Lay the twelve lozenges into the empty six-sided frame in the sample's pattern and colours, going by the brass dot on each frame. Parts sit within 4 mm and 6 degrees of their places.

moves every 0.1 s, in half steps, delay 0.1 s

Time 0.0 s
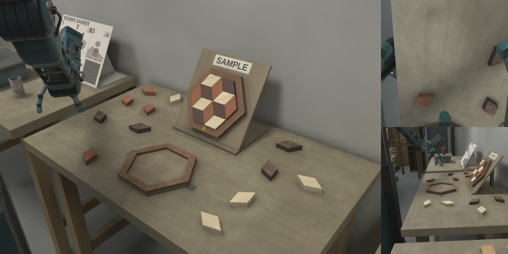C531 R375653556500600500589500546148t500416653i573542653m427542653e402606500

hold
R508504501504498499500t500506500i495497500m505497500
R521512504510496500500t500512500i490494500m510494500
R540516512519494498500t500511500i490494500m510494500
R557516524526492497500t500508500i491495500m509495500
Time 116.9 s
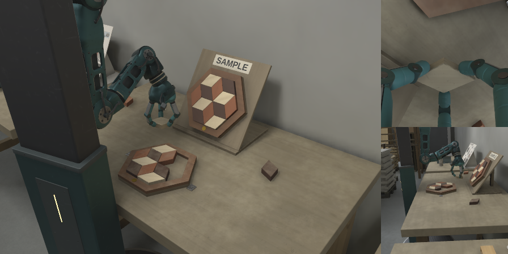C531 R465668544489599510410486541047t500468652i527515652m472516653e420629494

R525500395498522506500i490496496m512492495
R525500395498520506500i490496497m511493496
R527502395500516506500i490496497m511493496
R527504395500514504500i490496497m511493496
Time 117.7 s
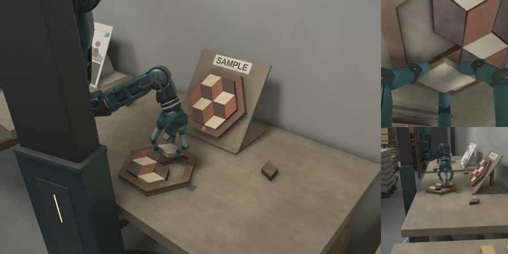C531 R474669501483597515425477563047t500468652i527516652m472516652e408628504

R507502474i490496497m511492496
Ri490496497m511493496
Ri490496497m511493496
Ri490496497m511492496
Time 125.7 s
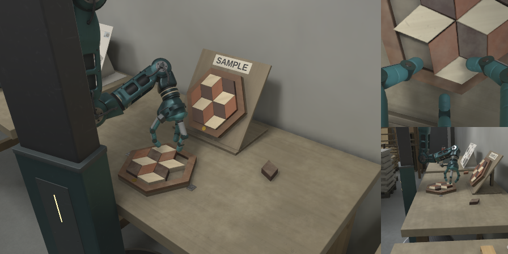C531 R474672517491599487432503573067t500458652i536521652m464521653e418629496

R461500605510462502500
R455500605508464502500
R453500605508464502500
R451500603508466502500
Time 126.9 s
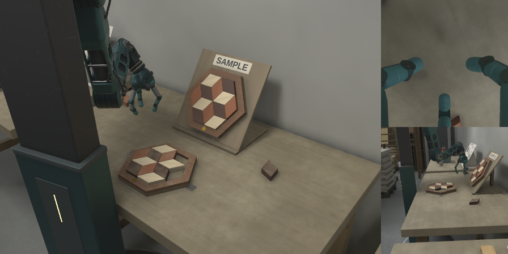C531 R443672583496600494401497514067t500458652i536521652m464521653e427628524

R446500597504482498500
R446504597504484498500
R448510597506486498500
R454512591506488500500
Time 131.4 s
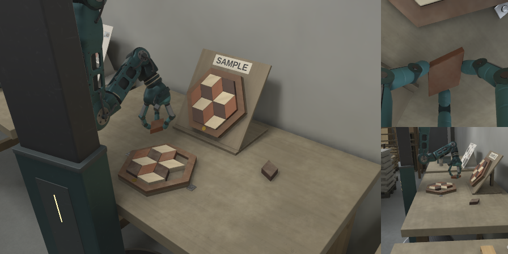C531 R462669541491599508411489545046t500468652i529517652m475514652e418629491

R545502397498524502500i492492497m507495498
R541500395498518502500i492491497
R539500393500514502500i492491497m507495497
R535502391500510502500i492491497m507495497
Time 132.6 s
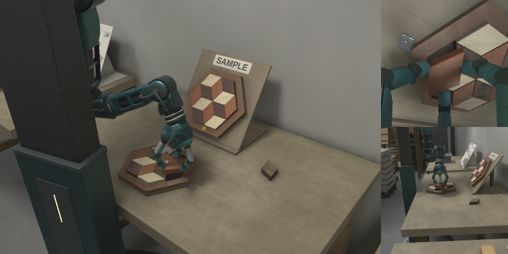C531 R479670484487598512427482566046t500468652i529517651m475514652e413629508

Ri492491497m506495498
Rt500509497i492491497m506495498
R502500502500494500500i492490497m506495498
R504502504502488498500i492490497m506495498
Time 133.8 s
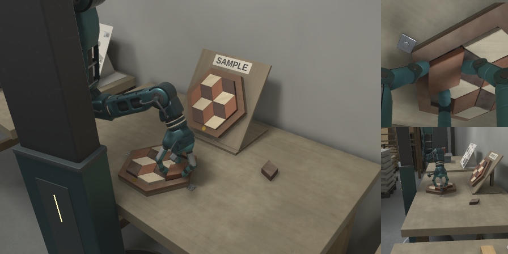C531 R479676485487599512422483561046t500468652i529517652m475515652e412629509

Ri492490497m505496498
Ri492490497m505496498
Rt500507498i494493498m504497499
Rt500502499i498497499m501499499
Rt500499500i501500500m499500500
Rt500499500m499501500
Rt500498500i501501500m498501500
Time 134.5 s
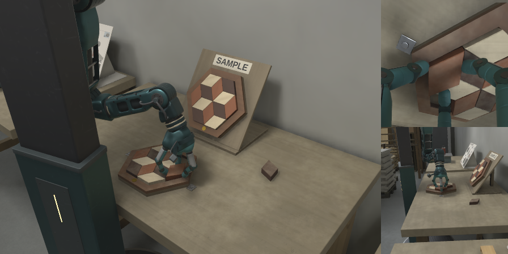C531 R479676485487599512422483561048t500467652i530517652m474515652e411629509

Rt500498500i502501500m498501500
Rt500497500i503502500m497502500
hold
Rm497502500
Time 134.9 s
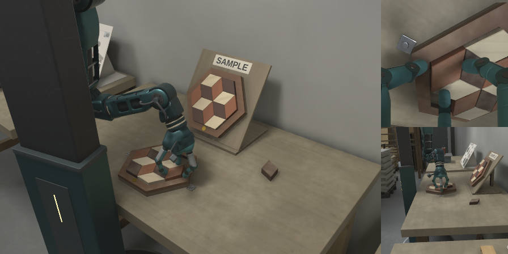C531 R480676485487599511422483561054t500464652i532518652m472516652e411629509

Ri499500500m496502500
Rt500499500
R500492500
R500484500
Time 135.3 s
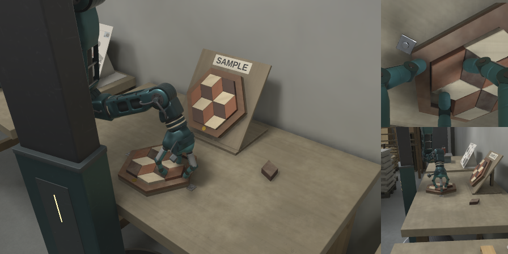C531 R479676485487599511422483561059t500462652i533519652m468519652e411629509

R500480500
R500482500i501500500
R500488500
R500496500
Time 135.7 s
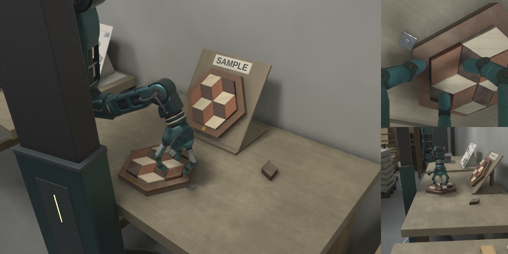C531 R479672485487599511422483561059t500462652i533519652m467519652e412629509

hold
hold
R520500501498504500500t500496500i503502500m497502500
R542500505498508500500
R566500506496512498500
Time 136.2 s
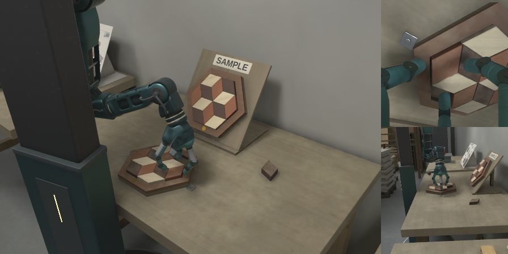C531 R481672485487599511423483562061t500461652i534519652m466519652e414629508

R582500506494516496500
R596500508494518496500
R602500509494520496500
R604500509494520496500
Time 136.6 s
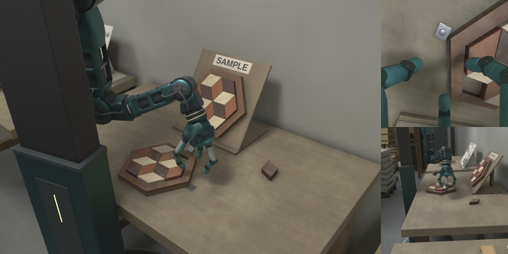C531 R498672486490599509430487570066t500458652i536521652m464521652e428630504

R602498509494520496500
R602498509494520494500
R602500509494520494500
R604506509494520494500
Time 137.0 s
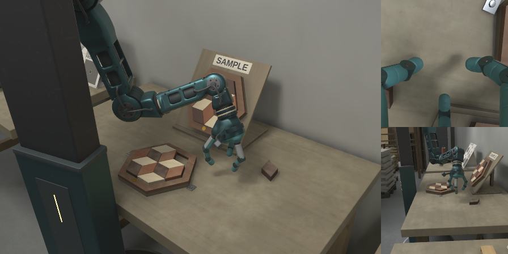C531 R520672488494600505442492581066t500458652i536521652m464521652e449627503

R602510509494518494500
R594512510494518494500
R582512508496516496500
R564512506498512496500
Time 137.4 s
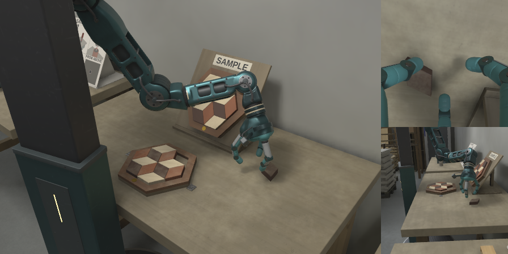C531 R542674490498600501453498588066t500458652i536521652m464521652e469619504

R544510505498508496500
R522506501
R506500500500502498500
hold
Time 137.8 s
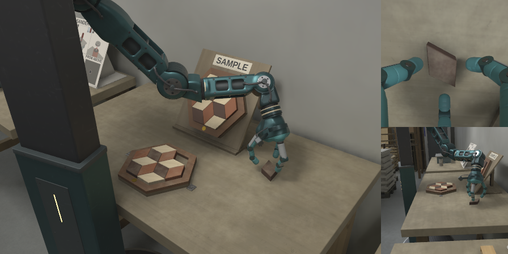C531 R553676491499600500459500591066t500458652i536521652m464521652e480611505

R498500500
R500504500t500503500i498499500m502499500
R500516496t500505500i496498500m504498500
R498528492m504498500
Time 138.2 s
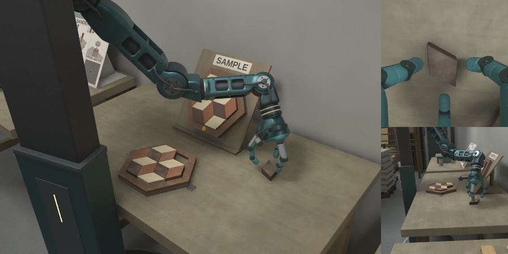C531 R553676490500600500460500592066t500459652i536521652m464521652e480611505

R498528494t500505500i496498500m504498500
R500518498t500505500i496498500m504498500
R500508500t500505500i496498500m504498500
Rt500505500i496498500m504498500
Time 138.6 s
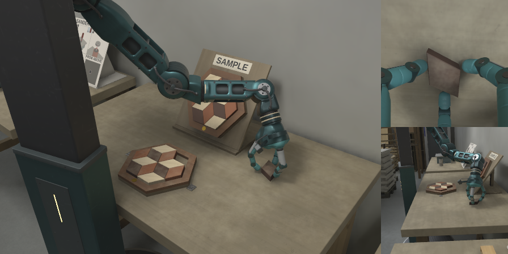C531 R553681489500600500460500592054t500466652i531518652m469518652e481611505

Rt500500501i496498500m501499500
Rt500502499i497498499m504498499
Rt500506497i493496497m508495497
Rt500509497i489494496m512493496
R500496500m511494496
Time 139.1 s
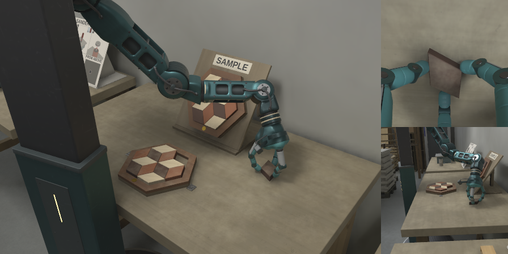C531 R552682489500600500460500592049t500468652i529517652m472516652e481611505

R500480500
R498462502
R486454504498496500500
R470456507498494502500
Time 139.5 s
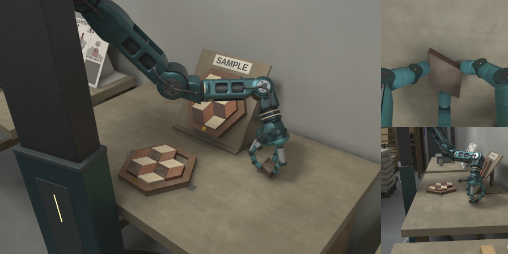C531 R552677489500600500460500592047t500470652i529517652m472516652e480612505

R448464511498492504500
R428474514500488506500
R412488518500484506500
R402496521498482506500
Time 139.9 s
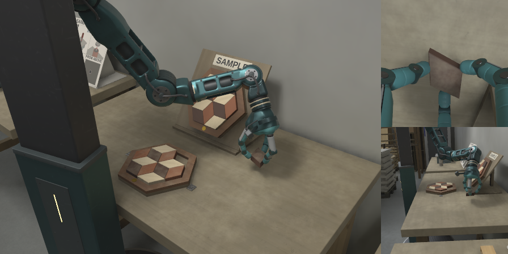C531 R542670492498600499454500589047t500470652i529517652m472516652e469619506

R398500521498482506500
R398500521500482506500
R400500521500482508500
R400500521500482508500
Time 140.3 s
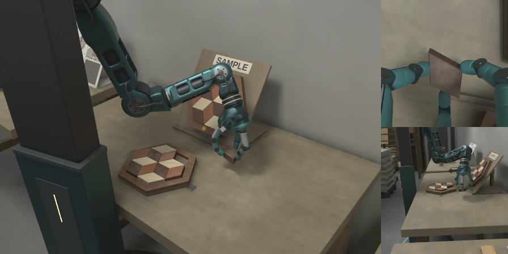C531 R521669496495600498442499582047t500470652i529517652m472516652e450627506

R401502523500482508500
R400504521500482508500
R408506518500484506500
R418506518500486506500m510496497
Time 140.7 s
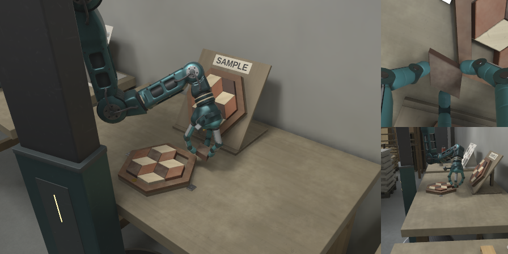C531 R499669501490599496432496573047t500470652i529517652m472516652e430630505

R436506514500490506500i489494496m510496497
R454504509500492504500m510496497
R478502505m510496497
R494500502m510496497
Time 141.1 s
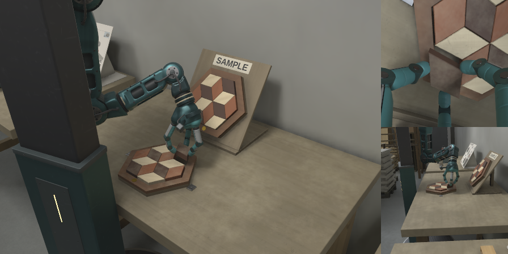C531 R484670504487599495426494567047t500470652i529517652m472516652e417630501

Rm510496497
Rm510496497
Rm510496497
R500504498502498502500m510496497
R502510498502496502500m511496497
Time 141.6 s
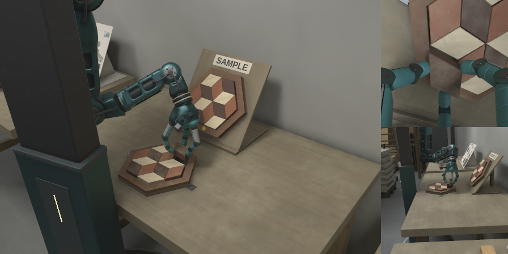C531 R484670504487599495426494567047t500470652i529516652m472516652e417630501

R502518500m511496497
R500524500m511496497
R500524500m511496497
R498518500m511496497
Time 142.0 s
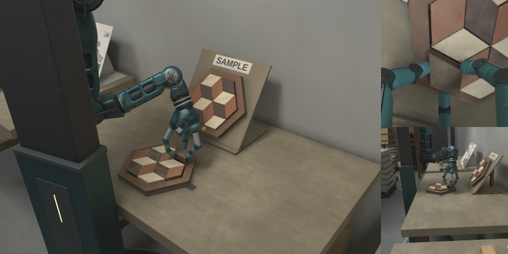C531 R484674504486599496425492565047t500470652i529516652m472516652e416630501

R500510500m511496497
Rm511496497
Rm511497497
Rm511497496
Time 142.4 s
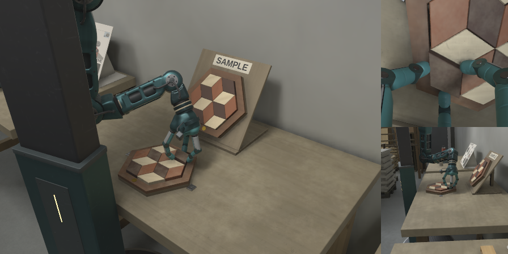C531 R484677504486599496425492565047t500470652i529516652m472516652e416629501

Rt500505498i491495497m508497497
Rt500502499i497498499m503499499
Rt500499500i501500500m499500500
Rt500499500m499501500
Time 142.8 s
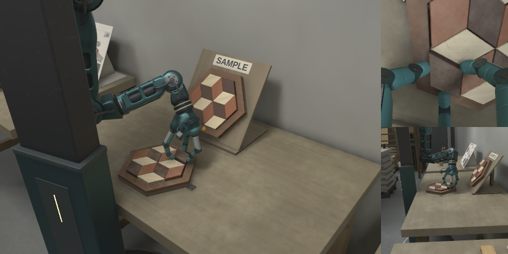C531 R484677504486599496425492565048t500469652i529517652m472516652e416629501

Rt500498500i501501500m498501500
Rt500497500i502501500m498501500
Rt500497500i503502500m497502500
Rt500496500i502501500
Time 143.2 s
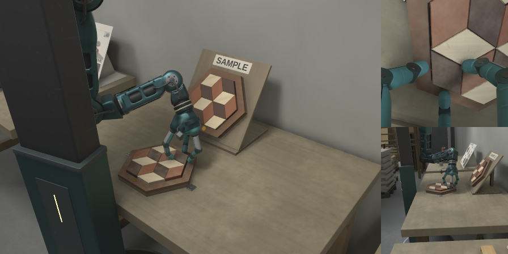C531 R484677504486599496425492565054t500466652i531518652m470518652e416629501

R500498500
R500492500
R500484500
R498480500
